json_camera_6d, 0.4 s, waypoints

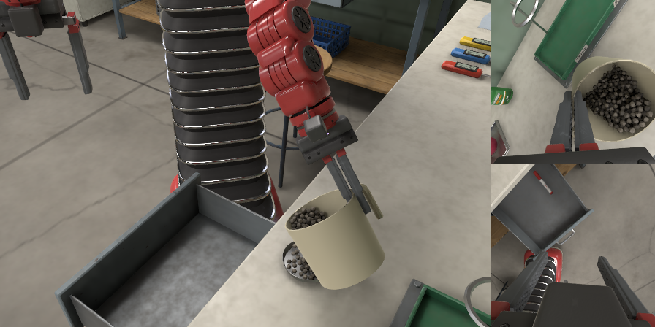R -285 -114 669, 1 76 64, -98 12 -13, 80. L 174 67 682, 47 87 15, -88 44 16, 3. Camera 840, 0 -77 -64
{"right": {"position": [-0.285, -0.114, 0.669], "rotation": [0.178, 0.633, -0.753, -0.984, 0.119, -0.132], "gripper": 0.080}, "left": {"position": [0.174, 0.067, 0.682], "rotation": [-0.076, 0.206, -0.976, -0.882, 0.443, 0.163], "gripper": 0.003}}

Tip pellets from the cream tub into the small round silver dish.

{"right": {"position": [-0.286, -0.114, 0.669], "rotation": [0.176, 0.633, -0.754, -0.984, 0.118, -0.131], "gripper": 0.080}, "left": {"position": [0.153, 0.058, 0.698], "rotation": [-0.036, 0.282, -0.959, -0.920, 0.366, 0.142], "gripper": 0.000}}
